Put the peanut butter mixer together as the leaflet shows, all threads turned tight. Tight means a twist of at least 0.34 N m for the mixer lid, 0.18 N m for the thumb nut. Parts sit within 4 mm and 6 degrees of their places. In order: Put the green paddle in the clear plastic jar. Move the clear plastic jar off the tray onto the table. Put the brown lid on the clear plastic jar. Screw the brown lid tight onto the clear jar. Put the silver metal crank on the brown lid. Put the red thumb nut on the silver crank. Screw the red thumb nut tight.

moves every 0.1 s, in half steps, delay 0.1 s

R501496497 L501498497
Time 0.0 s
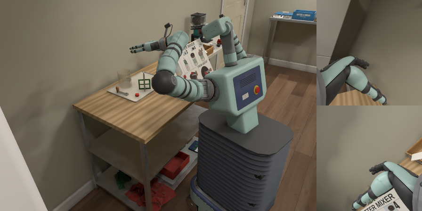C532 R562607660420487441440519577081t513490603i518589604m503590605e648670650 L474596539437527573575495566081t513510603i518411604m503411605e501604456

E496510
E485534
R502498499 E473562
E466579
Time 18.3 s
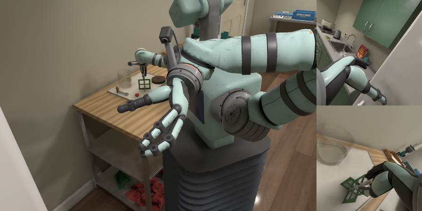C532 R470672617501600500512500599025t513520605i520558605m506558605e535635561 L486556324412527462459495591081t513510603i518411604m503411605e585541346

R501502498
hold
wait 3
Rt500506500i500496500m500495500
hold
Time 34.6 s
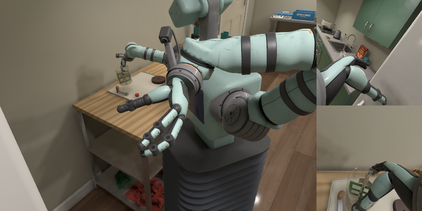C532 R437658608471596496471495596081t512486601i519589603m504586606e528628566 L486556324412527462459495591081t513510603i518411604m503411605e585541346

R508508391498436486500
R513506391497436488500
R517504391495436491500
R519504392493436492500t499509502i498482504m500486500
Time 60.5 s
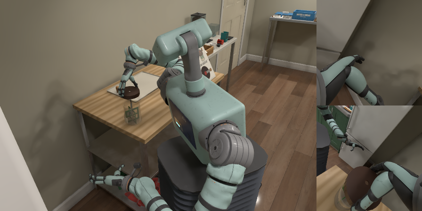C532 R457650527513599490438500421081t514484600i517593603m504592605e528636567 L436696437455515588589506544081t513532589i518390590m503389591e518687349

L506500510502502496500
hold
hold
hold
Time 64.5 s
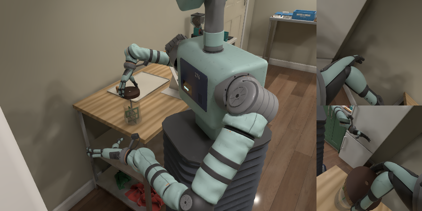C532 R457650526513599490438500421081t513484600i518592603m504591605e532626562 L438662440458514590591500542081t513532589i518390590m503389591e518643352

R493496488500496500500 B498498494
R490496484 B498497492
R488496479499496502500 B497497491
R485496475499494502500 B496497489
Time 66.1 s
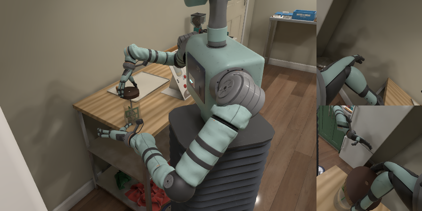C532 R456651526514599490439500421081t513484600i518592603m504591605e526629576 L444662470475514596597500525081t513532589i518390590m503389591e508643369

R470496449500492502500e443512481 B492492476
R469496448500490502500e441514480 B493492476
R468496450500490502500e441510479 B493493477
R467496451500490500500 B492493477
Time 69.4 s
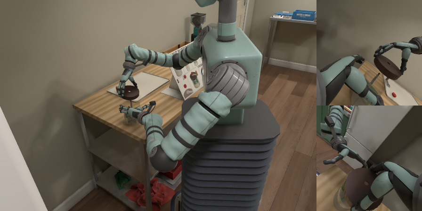C532 R456650527513599490438500421081t513483600i518591603m503591605e524633579 L464662511502514599600500498081t513532589i518390590m503389591e498643396

hold
hold
hold
hold
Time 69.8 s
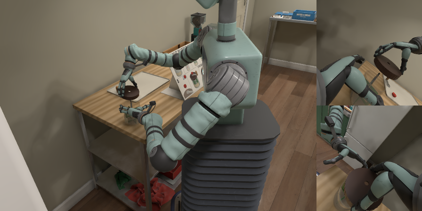C532 R456650527513599490438500421081t513483600i518591603m503591605e524633579 L464662511502514599600500498081t513532589i518390590m503389591e498643396

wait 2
L501498497
L494510501500502500500
L483524506
L473540514500504500500
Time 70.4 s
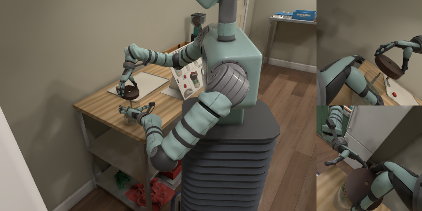C532 R456650527513599490438500421081t513483600i518591603m503591605e524633579 L462665511503514599600500497081t513532589i518390590m503389591e499644398

L473556521500506500500
L482562532500506500500
L493558539500506500500
L504540542
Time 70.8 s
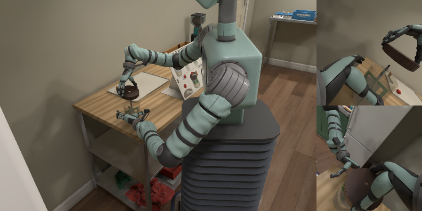C532 R456650527513599490438500421081t513483600i518591603m503591605e524633579 L458678518508514599600500492081t513532589i518390590m503389591e504649410

L505520539
L503506528500500500500
L504500519
L503498512
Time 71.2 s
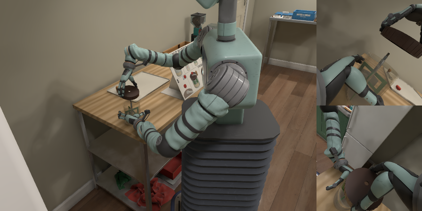C532 R456650527513599490438500421081t513483600i518591603m503591605e524633579 L458681525509514599600500491081t513532589i518390590m503389591e503648417

L502498508
hold
hold
hold
hold
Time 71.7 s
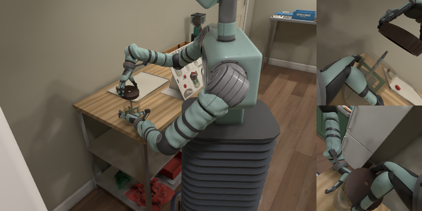C532 R456650527513599490438500421081t513483600i518592603m503591605e524633579 L458681527508514599600500491081t513532589i518390590m503389591e503648420

hold
R501496495500488500500 L505496497t500495504i500505504m500505504
R502498492499472498500 L509496495
R502500487498456497500 L506496494m500505504
R502502485496442493500 Lt500498502i500504503m500504504
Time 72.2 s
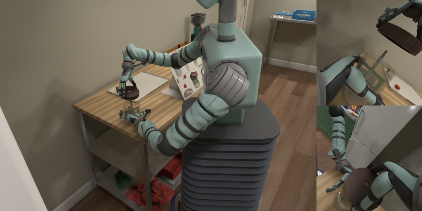C532 R456651525517598492455500411081t513483600i518592603m503591605e520631578 L459681526508514599600500491081t513527592i518395593m503394595e504648419

R502502485495434491500t499510502i498492502m502492501e441476472 Li500503503m500504504
R502500487496432489500e437472468 L503498498t500498502i500503503m500505504
R503500493498444485500 L503498498t500497502i500504503m500506504
R504500500500458484500 Lt500497502i500501500m500506503
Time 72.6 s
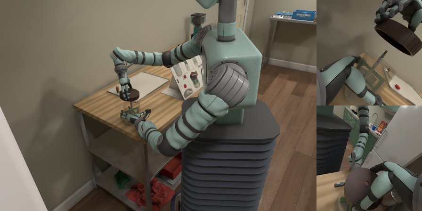C532 R457652524528596499501499400081t513484600i518592603m504591605e508625572 L459682526508514599600500491081t513525595i518398596m503400599e504649419

R505500501500472488500 Lt500497502m500506503
R505502501501482490500 Lt500497502m500505503
R505504501501490495500 Lt500496502i500498499m500499500
R503506501 Lt500496502i500498499m500499499
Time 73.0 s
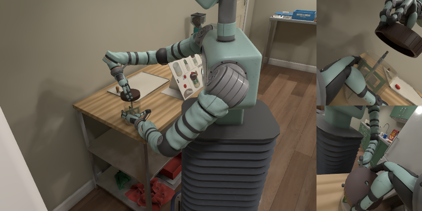C532 R457653524535594504517498401081t513484600i518592603m504591605e503621570 L459682526508514599600500491081t513521597i518398596m503404602e504649419

L502498499t500496502
R502498496
Lt500498502
L502496496t500498501
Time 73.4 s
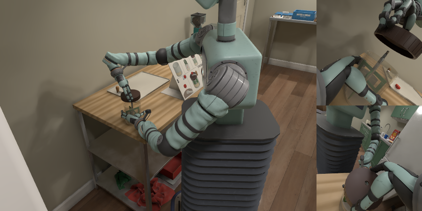C532 R458654524535594504517498402081t513484600i518592603m504591605e503621570 L459682526508514599600500491081t513517599i518397595m503403601e504649419

L502498496
hold
R502496499 Lt500502499i500501501m500501500
Lt500495502i500505503m500503501
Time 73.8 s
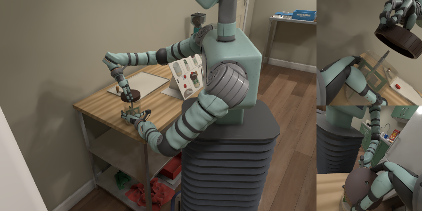C532 R458654524535594504517498401081t513484600i518592603m504591605e503621570 L459682526508514599600500491081t513516600i518397595m503403601e504649419

Lt500499501m500504503
Li500505504
Lm500499500
Lt500500501i500504503
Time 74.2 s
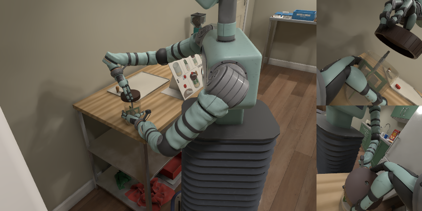C532 R457654524535594504517498401081t513484600i518592603m504591605e503621570 L459682526508514599600500491081t513514601i518402599m503406603e504649419

Lt500499501i500507504m500498498
Lt500495502i500502501
Li500504502m500502501
Lt500485504i500509503m500505502
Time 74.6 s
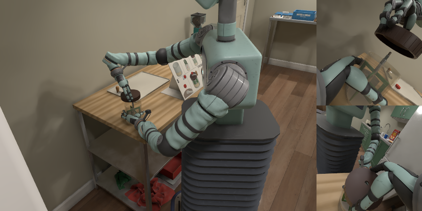C532 R457654524535594504517498401081t513484600i518592603m504591605e503621570 L459682526508514599600500491081t513513602i518404601m503404602e504649419

Lt500477504i499515504m500508502
R503496498 Lt500474504i499518505m500508502
Rt500510503m501492501 Lm500507501
L503496498
Li500517504
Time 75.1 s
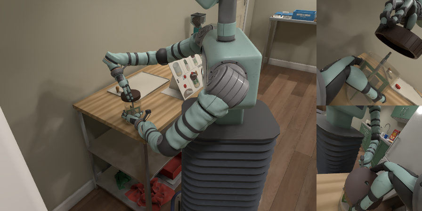C532 R458654525535594504517498401081t513483600i517592603m504591605e503621570 L459682526508514599600500491081t513508604i518407602m503408603e504649419

hold
R504502500500486500500
R508510502500458500500
R510518501498446501500 L502496499500500500500
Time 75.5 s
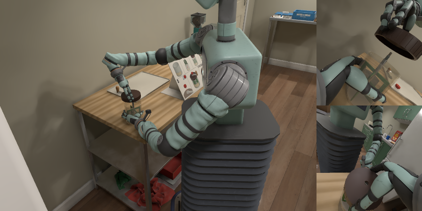C532 R458655525534594509531498405081t513483600i517592603m504591605e501620568 L459682526508514599600500491081t513508604i518408602m503408603e504649419

R507522500498454501500
R505522501500470500500e484492481
R504522500501486502500e493500488
R503516498
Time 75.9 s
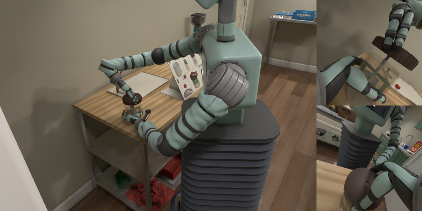C532 R459660526531594516553497415081t513483600i517592603m504591605e498618565 L459682526508514599600500491081t513508604i518408602m503408603e504649419

R503510498
R503504498
hold
Rt498510502i499493502
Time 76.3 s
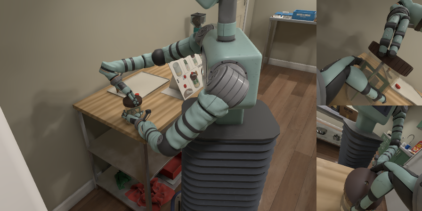C532 R459663526530594516553497415081t513483601i517592603m504591605e498620564 L459682526508514599600500491081t513508604i518408602m503408603e504649419

hold
hold
hold
R501500502
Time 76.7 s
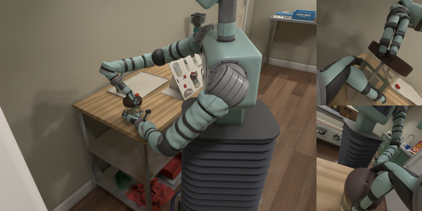C532 R459663526530594516553497415081t513484601i518592603m504591605e498620564 L459682526508514599600500491081t513508604i518408602m503408603e504649419

R502502503501500502500
R501502502
R500504500
R499510498 Lt500478503i499516504m500508501
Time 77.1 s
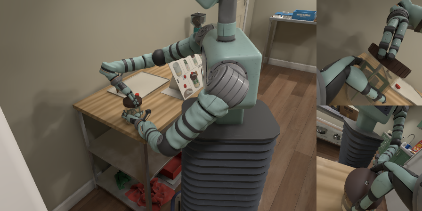C532 R459664527530594516553498415081t513484601i518592603m504591605e498620564 L459682526508514599600500491081t513508604i518408602m503408603e504649419

R501514497
R502510496
R502506499501500502500
R502502499
